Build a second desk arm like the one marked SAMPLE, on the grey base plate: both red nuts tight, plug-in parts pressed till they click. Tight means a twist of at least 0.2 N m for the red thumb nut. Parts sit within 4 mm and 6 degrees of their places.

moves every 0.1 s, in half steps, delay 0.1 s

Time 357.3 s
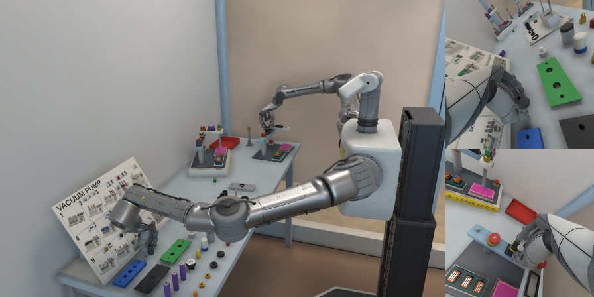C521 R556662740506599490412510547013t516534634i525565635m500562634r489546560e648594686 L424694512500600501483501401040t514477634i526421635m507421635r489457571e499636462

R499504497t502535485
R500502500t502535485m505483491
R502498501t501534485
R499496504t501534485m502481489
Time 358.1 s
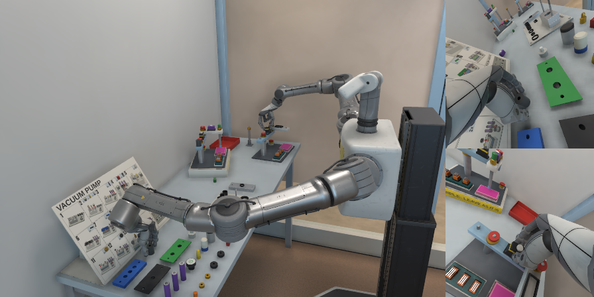C521 R555663741505599490408508538014t516533634i526563634m511563635r489546560e646595687 L424694512500600501483501401040t514477634i526421635m507421635r489457571e499636462

R503500492t501535485
R502500494t502535485
Rt502535484
Rt501536484m503482490
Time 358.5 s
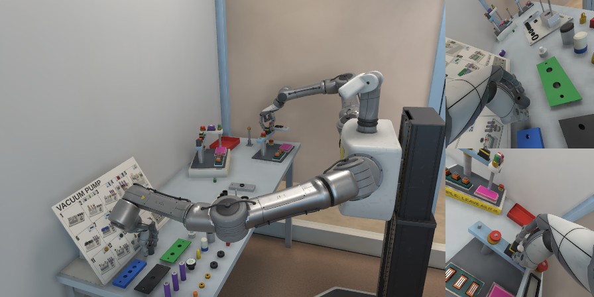C521 R555663741501600495408503539014t516533634i526564635m502563634r489546560e650594686 L424694512500600501483501401040t514477634i526421635m507421635r489457571e499636462

Rt501535484
Rt501535484i497487495
R501504496t501535484m497480489
R499510497t501535485
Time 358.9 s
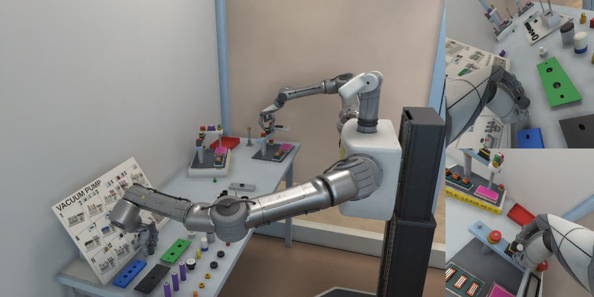C521 R555663741501600495408503539014t516534633i526564635m510564635r489546560e650594686 L424694512500600501483501401040t514477634i526421635m507421635r489457571e499636462

R501514498t501535485
R501518498t501534485
R501522498t501534485
R501526498t501534485
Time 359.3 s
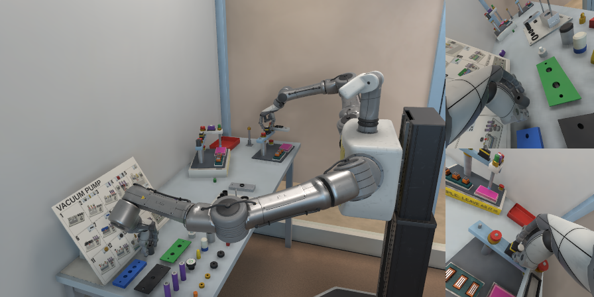C521 R555664741501600495408502539014t516534633i525564635m506564635r489546560e649594686 L424694512500600501483501401040t514477634i526421635m507421635r489457571e499636462

R501526498t504535484i497483493m500482491
Rt504535485
R502520497t504535485
R502512497t504535485m497482492
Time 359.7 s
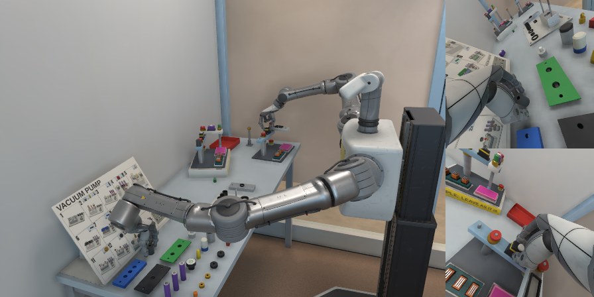C521 R555664741500600496408502539013t516534633i524564634m509564634r489546560e649594686 L424694511500600501483501401040t514477634i526421635m507421635r489457571e499636463

R502506497t504535485
R502502497t504535485
R502498497t504535485m500482491
R502494497t504535485
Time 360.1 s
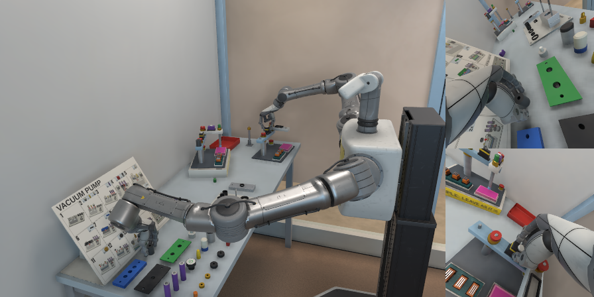C521 R555664741501600495408503539014t516534633i524564635m505564635r489546560e649594686 L424694512500600501483501401040t514477634i526421635m507421635r489457571e499636463

R502492497t504535484
Rt504535484
Rt504535484
Rt503535484
Rt503535484
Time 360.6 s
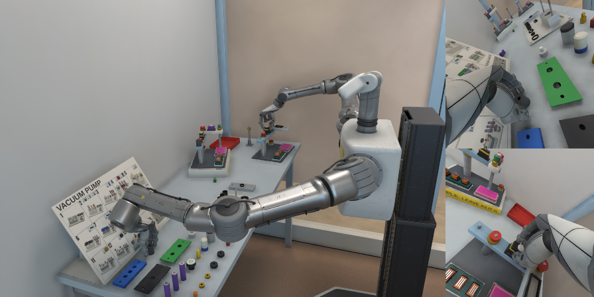C521 R555664741501600495408503539014t516534633i524564635m507564635r489546560e650594686 L424694512500600501483501401040t514477634i526421635m507421635r489457571e499636462

R502490497t503535484
R502484497498498499500t503535484
R501484498493498495500t503535484
R498492499489500492500t503535484
R497496498489500492500t503535484
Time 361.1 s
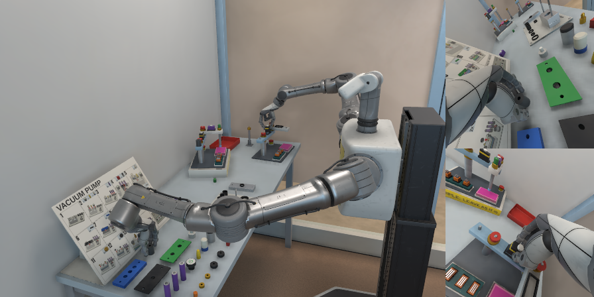C521 R555661740502600493408505538014t516534633i524564635m507564635r489546560e649594686 L424694512500600501483501401040t514477634i526421635m507421635r489457571e499636462

R498496499492500494500t503535484
Rt503535484
Rt503535484
Rt503535484
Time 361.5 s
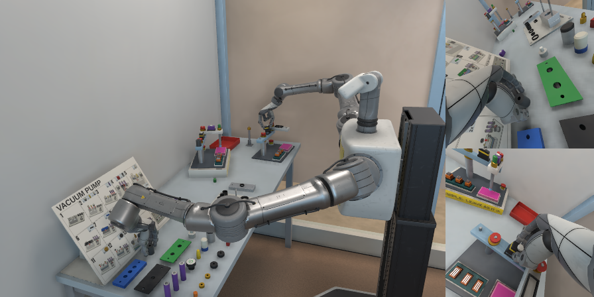C521 R555661741506599487408511538014t516534633i524564635m507564635r489546560e645595687 L424694512500600501483501401040t514477634i526421635m507421635r489457571e499636462

Rt503535484
Rt503535484
Rt503535484
Rt502535485
R505498496506508499500t502535485
R506502495516516499500t502535484
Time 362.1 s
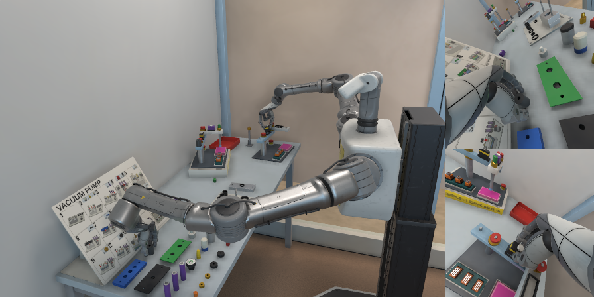C521 R555661740506599487408511538014t516534634i524564635m507564635r489546560e645595687 L424694512500600501483501401040t514477634i526421635m507421635r489457571e499636462

R505504493514514500500t502535484
R502504494t502535484
R500502500t502535484
R499500504t502535485
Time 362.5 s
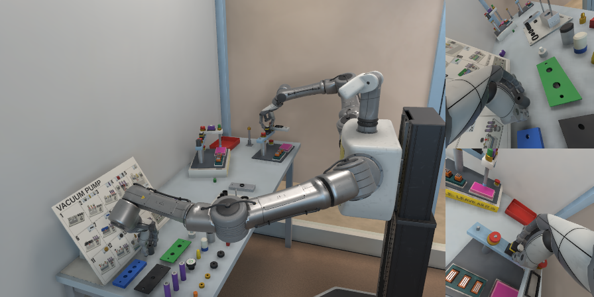C521 R556663740506600494412508546014t516534633i524564635m507564635r489546560e649594686 L424694512500600501483501401040t514477634i526421635m507421635r489457571e499636462

R498498506t502535485
R500496507t502535485
R502498501508500506500t502535485
R506500495518500510500t502535485
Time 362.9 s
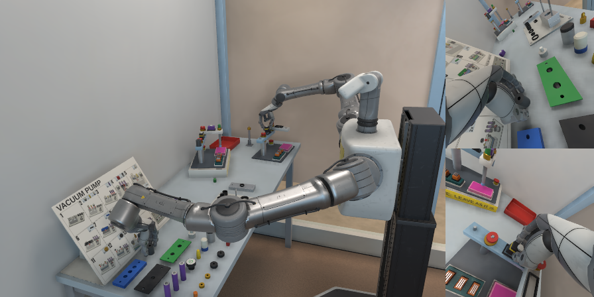C521 R555663742506600494411508546014t516534634i524564635m507564635r489546560e648594686 L424694512500600501483501401040t514477634i526421635m507421635r489457571e499636462

R508502489515500510500t502535484
R505504489t502535485
Rt502535484
R501500496t501535485
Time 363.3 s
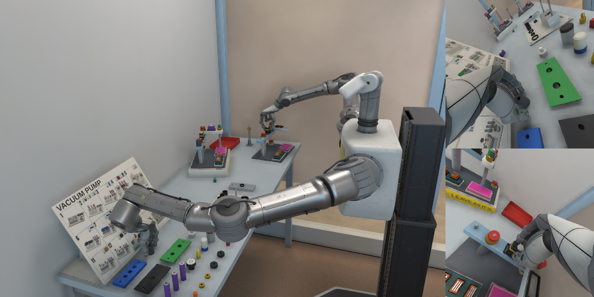C521 R556663741500600502411499546014t516534633i524564635m507564635r489546560e653593685 L424694512500600501483501401040t514477634i526421635m507421635r489457571e499636462

Rt501535485
Rt501535485
Rt501535485
R502504497t501535485
R502510497t501535485
R501514496t501535485
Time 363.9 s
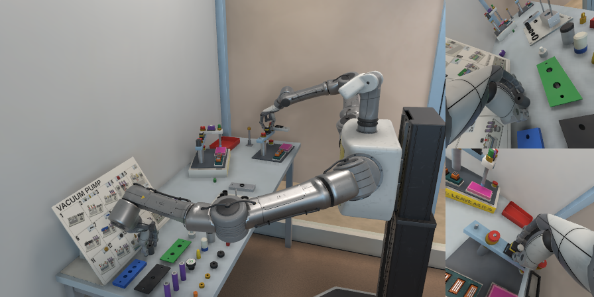C521 R556663741500600502411499546014t516534633i524564635m507564635r489546560e653593685 L424694512500600501483501401040t514477634i526421635m507421635r489457571e499636462

R501520496t501535485
R501522498t501534485
R502526497t504535485
R502526497t504534485
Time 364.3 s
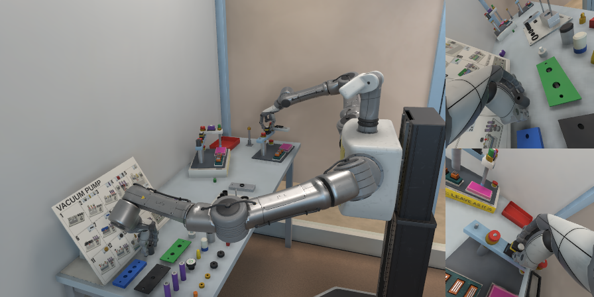C521 R556664741500600502411499546013t516535633i524565635m507565635r489546560e652593685 L424694512500600501483501401040t514477634i526421635m507421635r489457571e499636463

Rt504534485
R502512497t504535485
R502504497t504535485
R502498497t504535485
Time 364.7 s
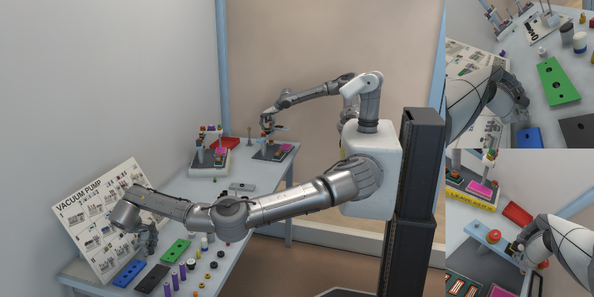C521 R555665741500600502411499546014t516534633i524564635m507564635r489546560e652593685 L424694512500600501483501401040t514477634i526421635m507421635r489457571e499636463

R502494497t504535485
R502490497t504535484
R502486497t504535484
R502484497t504535484
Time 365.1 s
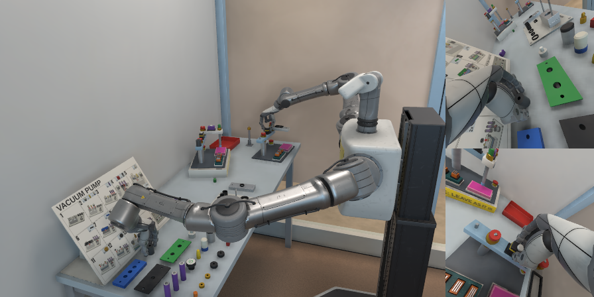C521 R555665741500600502411499546014t516534634i524564635m507564635r489546560e653593685 L424694512500600501483501401040t514477634i526421635m507421635r489457571e499636462

Rt504535484
Rt504535484
Rt504535484
R502486497t503531488i499486495m499484493 Lm500501500
Rt501513496i500494498m500493497 Lt501496500i500504500m500504500
Rt500499500i499500500m500500499 Lm500505500
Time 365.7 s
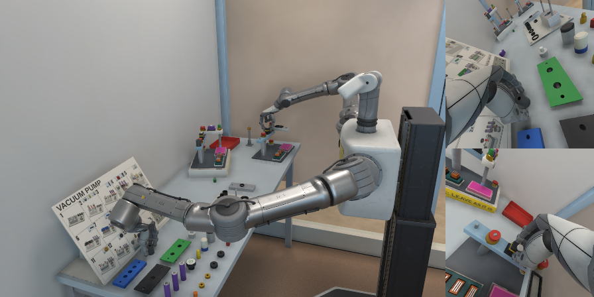C521 R555664741500600502411499546014t516534634i525565635m507564635r489546560e653593685 L424694512500600501483501401040t514477634i526421635m507422635r489457571e499636462

Ri499500500m500500499 Lt501496500i500505500m500505500
Ri499501500m500500499 Lt501497500i500505500m500505500
Rt500500499m500501500 Lt500497500i500505500m500505500
Rt500498499i500502499m500501499 Lt500497500i500505500m500505500
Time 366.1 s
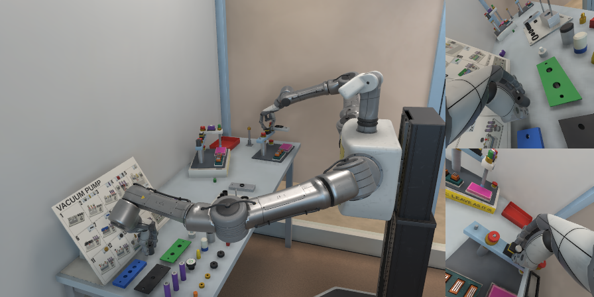C521 R556663741500600502411499546018t516532634i524567635m507566635r489546560e653593685 L424694512500600501483501401028t515472634i526428635m507428635r489457571e499636462

Rt499495500i500506500m500507500r500499502 Lt501497500i499500500m500505500
Ri501508500m500507500r500499506 Lt501496500i500498500m500505500
Ri501505501r500497507 Li500498500m500502500
Ri501501500r500498507 Lt500501500i500501500
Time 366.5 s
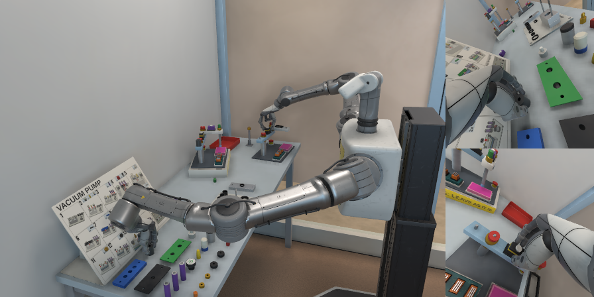C521 R556663741500600502411499546029t515528634i524573635m507573635r489545564e653593685 L424694512500600501483501401022t515469634i526428635m507433636r489457571e499636462

Rr500499505 Lt500495498i499504499m500504498
Rr500500504 Lt501487496i499508498m500508496r500499497
Rt500501500 Lt502481494i499509497m500510495r500500497
Lt501487497i499506499m500507498r500500497
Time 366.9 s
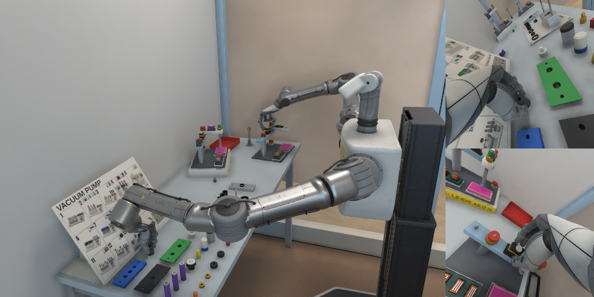C521 R556663741500600502411500546030t515527634i525573635m507574635r489543570e653593685 L424694512500600501483501401019t516468633i525431635m507434635r489456569e499636462

R502488497 L504488498t500489497i499505499m500506498r500500497
R501474496 L504474501t500489497r500500497
R488458486500498500500 L514466525t500489497r500499497
R469450474500496500500 L528466554t500489497r500499497
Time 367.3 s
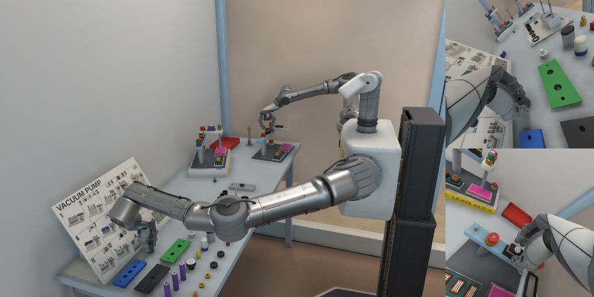C521 R555660740500600502411500546029t515528634i525573635m507574635r489543571e653593684 L424691513500600501484501401019t516467633i525431635m507434635r489457565e499635461

R446464455500492500500 L541474582500502500500t501487496i499506498m499507497r500499497e499496502
R426486439500490500500 L546484595t501485496i499507498m499508497r500499497e498498510
R416508432498490499500 L548492602t501483495i499508497m499509496e496506519
R414518431497490501500 L550496603t501483495r500499498e495508525
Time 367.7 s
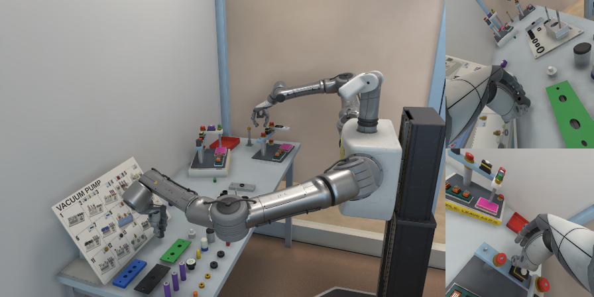C521 R543655731501600501409500541029t515528634i525573635m507574635r489543571e649593686 L433687530500600500483500401018t516467633i525431635m506434635r489455562e499634460

R418522433499490502500e438514513 L551498601t501482494i499509497m500509496r500498499e494510533
R425522436499490502500 L551496601t501482495e493506539
R438518445499492502500 L551496601t501482495e491508548
R450518456499494502500 L550496600503502499500t501482495e492508553
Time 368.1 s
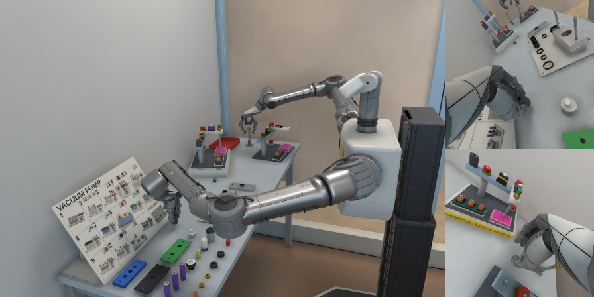C521 R526660718501600500406500534029t515528634i525573635m507574635r489543571e637596689 L443687552500600500483500402018t516467634i526431635m507435635r489453560e498635466

R466512469500496500500 L551498601t501482495e492504558
R479506481500496500500 L550496603t501482494
R491500489 L550496600t501482494
L551496599t501482494
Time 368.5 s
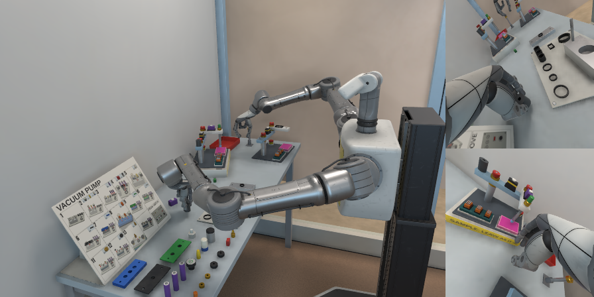C521 R519663712501600500405501532029t515528634i525573635m507574635r489543571e630598690 L453687574500600501482501402018t516467634i526431635m507435635r489453560e497636477

L551496601t501482494
L551498601t501482494
L550496600t501482494e506498582
L550498600502502501500t501482494e510494587
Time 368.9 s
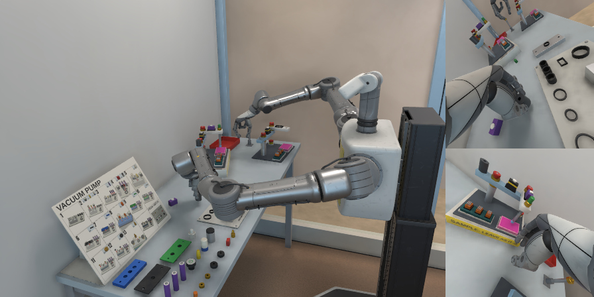C521 R519662712500600500405501531029t515528634i525573635m507574635r489543571e630598690 L464687596500600501482501402017t516467634i526431635m507435635r489453560e497637492

L550496600t501482494
L550498600t501482495
L547504596t501482495
L545512590t501482494
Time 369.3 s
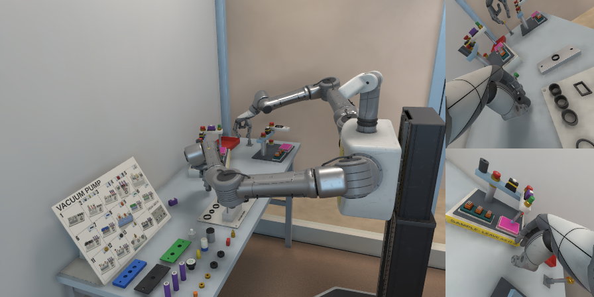C521 R519663712500600500405501531029t515528634i525573635m507574635r489543571e630598690 L474687617500600501481501402018t516467634i526431635m507435635r489453560e500636509

L536518571t501482494
L529524552t501482494
L515524527t500482494
L506518509t500482494m500509497
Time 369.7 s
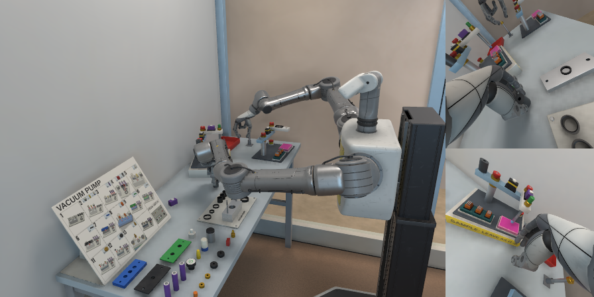C521 R519663712500600500405501531029t515528634i525573635m507574635r489543571e630598690 L481692632500600501481501402017t516467634i526431635m507435635r489453560e506638525

L501510498t500482494
Lt500482494
Lt500482494
L502500497t500483494
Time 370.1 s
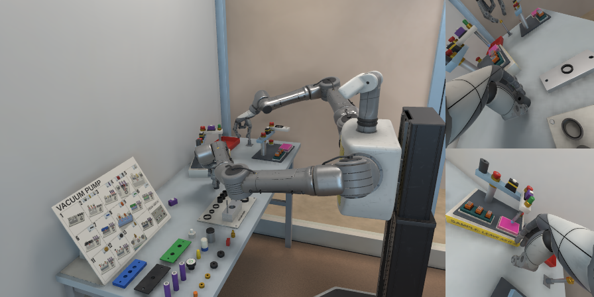C521 R519662712500600500405500531029t515528634i525573635m507574635r489543571e630598690 L481694633500600501481501402018t516466634i526431635m507434636r489453560e507640526

Lt500483494
Lt500482494
Lt500482494
Lt500482494
Rt500498500i500502500m500502500 Lt500485496i499508498m499508497
Rt499495500i500505500m500505500 Lt500494498i499503499m500503498
Lt500501500i500499500m501500500
Lm500499500
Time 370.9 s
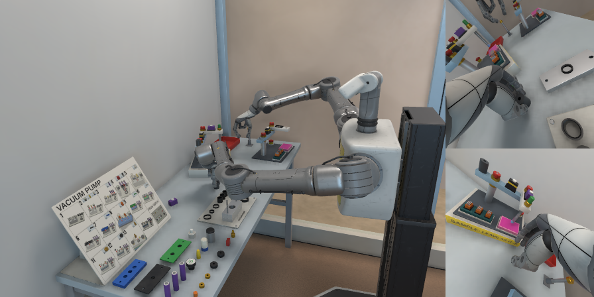C521 R519662712500600500405500531033t515526634i525575635m507576635r489543571e630598690 L481694633500600501481501402018t516467634i526431635m507434635r489453560e507640526

Li500499500
Lt500501500i500499500m500499500
Lt500502500i500498500m500498500
Lt499506500i500494500m500492500r500501502
Lt499507500i500493500m500488499r500503506
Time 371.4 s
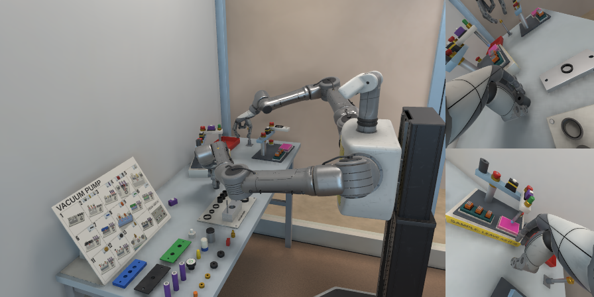C521 R519662712500600500405501531039t514523634i525578635m507579635r489543571e630598690 L481695632500600501481501402023t515469634i526429635m507432636r489453560e507640526

Lt499505500m500492499r500503507
Li500499500m500497500r500502507
Lr500501505
hold
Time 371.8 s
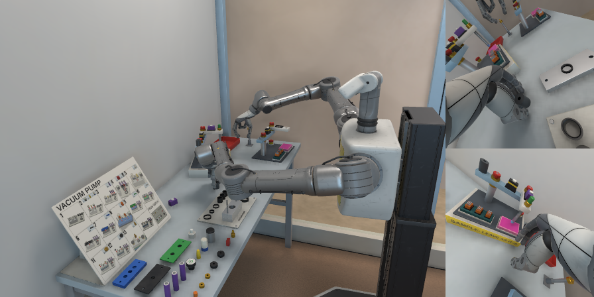C521 R519662712500600500405500531039t514523634i525578635m507579635r489543571e630598690 L481695632500600501481501402037t514475634i526422635m507422635r489456568e507640526

R498500489502496501500 L502488497r500500502e500488507
R492502477502488501500 L501474496
R482506453500476500500 L498456482
R469510429500464500500 L496446461
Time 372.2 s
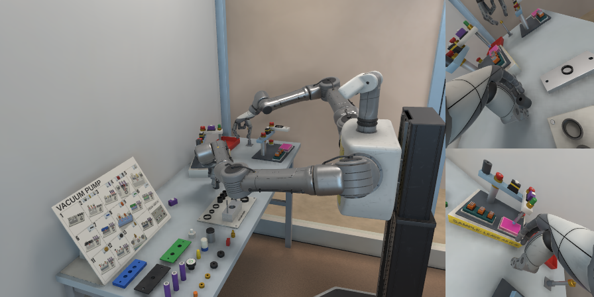C521 R518663710500600500404500528039t514523634i525578635m507579635r489543571e630598690 L481692632500600501481501402037t514476634i526423635m507422635r489457571e506638526

R461512409500454500500 L489450432
R456514399500448500500 L483462405
R454516395500444500500 L480472391e471492402
R453516396499444502500 L480474389498502499500e477488404
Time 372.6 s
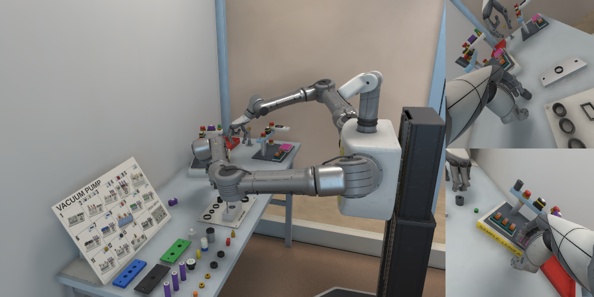C521 R510666694500600500400500497039t514523634i525578635m507579635r489543571e622600690 L478683620499600502481501402037t514476634i526423635m507422635r489457571e500635512

R454518398499444502500 L480474389e483490408
R456520399499444502500 L482474390e490492405
R456524399500444500500 L480474389e494490411
R455526400500448500500 L480474389e499490414
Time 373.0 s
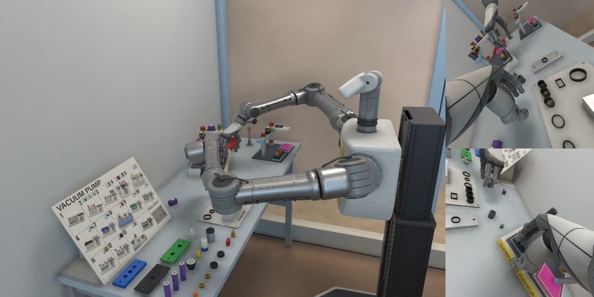C521 R501670675500600500408500462039t514523634i525578635m507579635r489543571e609604689 L474679600499600501480501402037t514476634i526423635m507422635r489457571e496632490

R455532400498450499500 L480474389e504488413
R456534401498450499500 L480474389
R459534405500450500500e404540463 L480474389
R462532410500452500500e408540458 L480474389497500498500
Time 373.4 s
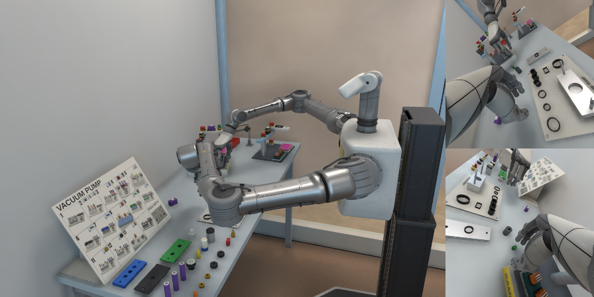C521 R490677652500600500432500427039t514523634i525578635m507579635r489543571e591612685 L469673575499600501480501402037t514476634i526423635m507422635r489457571e497629470

R468526424499460502500e424536459 L482474390
R475522438499468502500 L482474390
R484514460502478501500 L483476395
R491506474500488500500 L482474400e523482443
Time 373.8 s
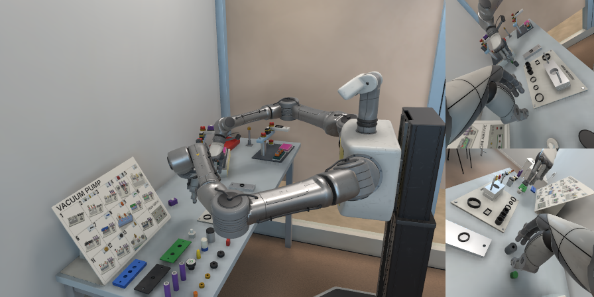C521 R483684636500600499457499410039t514523634i525578635m507579635r489543571e575619677 L465668552499600501481500402037t514476634i526423635m507422635r489457571e501627452

R496504488500496500500 L485480416e521484452
R499502494500498500500 L488484433e514484469
L493490454e509492480
L496490471e505498493
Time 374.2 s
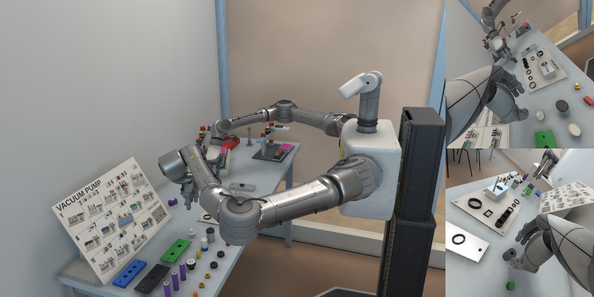C521 R481685632500600500463500407039t514523634i525578635m507579635r489543571e572620675 L462664535500600501480500402037t514476634i526423635m507422635r489457571e506623441

L500496486e500500500
Le498498503
hold
hold
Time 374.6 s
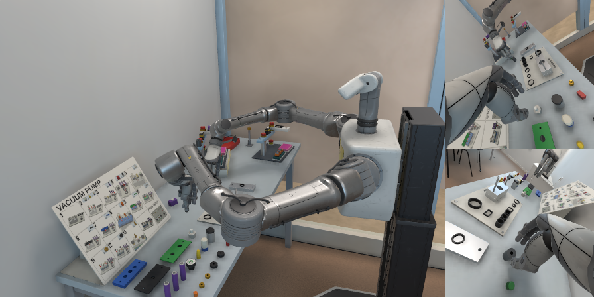C521 R481685632500600500463500407039t514523634i525578635m507579635r489543571e572620675 L461663531500600500481500402037t514476634i526423635m507422635r489457571e507622439

hold
hold
L502498501
R503498502
hold
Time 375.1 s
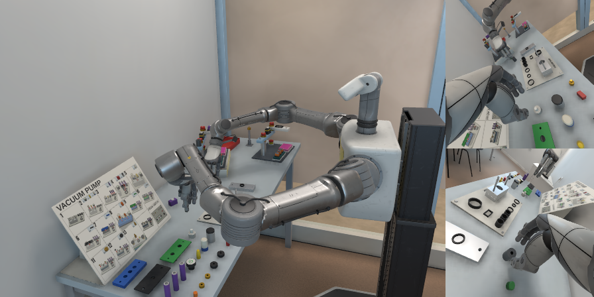C521 R481685632500600500462500407039t514523634i525578635m507579635r489543571e572620675 L461663531500600500480500402037t514476634i526423635m507422635r489457571e507622439

hold
hold
R504508501
R506520502
R508532503
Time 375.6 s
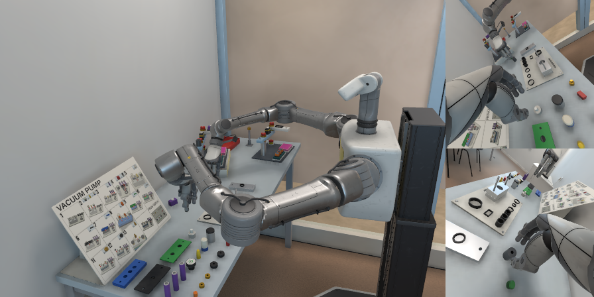C521 R481686633500600500462500407039t514523634i525578635m507579635r489543571e572621675 L461663531500600500480500402037t514476634i526423635m507422635r489457571e507622439

R506538502502500501500
R504532501
R503520499
R503508499
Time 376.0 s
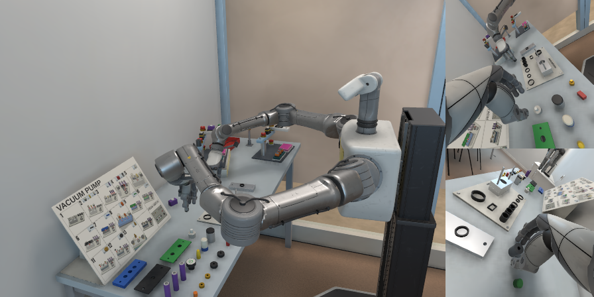C521 R482693633500600500463500407039t514523634i525578635m507579635r489543571e572625675 L461663531500600500480500402037t514476634i526423635m507422635r489457571e507622439

hold
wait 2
Rt500503500i500497500m500497500
Rt501505500i500496500m500495500
Ri500496500m500495500
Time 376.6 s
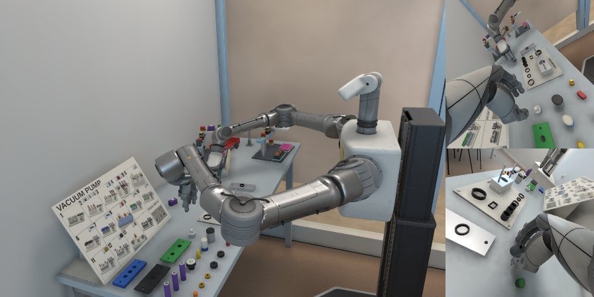C521 R482694633500600500462500407038t514523634i525578635m507578635r489543571e572625675 L461663531500600500480500402037t514476634i526423635m507422635r489457571e507622439

Rt501503500i500496500m500495500
Rt500503500i500496500m500495500
Ri500496500m500495500
Rt500503500i500496500m500501500
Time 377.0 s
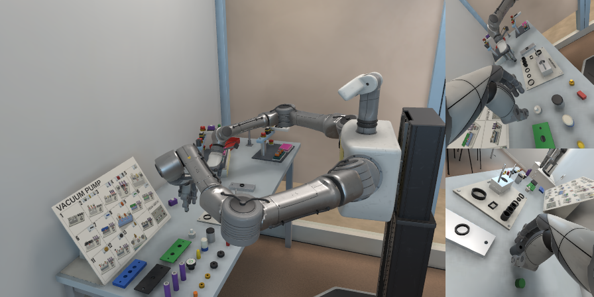C521 R482694633500600500462500407027t515528634i525572635m507572635r489543571e572625675 L461663531500600500480500402037t514476634i526423635m507422635r489457571e507622439

Rt500503500i500496500m500502500
Rt500503500i500496500
Rt500503501i500501500
Rt500503499i500498499m500497499
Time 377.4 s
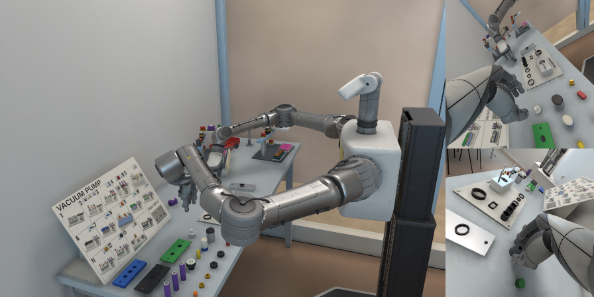C521 R482694633500600500462500407023t515531634i525569636m507572635r489543571e572625675 L461663531500600500480500402037t514476634i526423635m507422635r489457571e507622439

Rt501509497i499495498m499494498r500501498
Rt501509497i499493498r500500497
R501498498t500506498i499495499m500497499r500500497
R501490498t500508498i499494498r500500497e492494494
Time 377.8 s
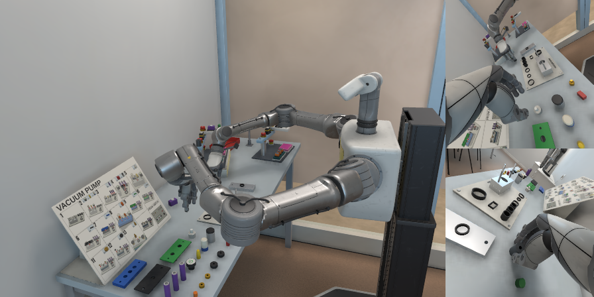C521 R482694633500600500462500407019t516533634i525569635m506569634r489544569e572625675 L461663531500600500480500402037t514476634i526423635m507422635r489457571e507622439

R503478499t500510497i499493498m500497499r500500497e497486498
R512464514500498500500t500511497r500500497e508484506
R530454538500494500500t500512497i499493498m500496499r500501497e521482515
R544446560500492500500t500513496i499491498m500495498r500501497e537476523 Le497506505
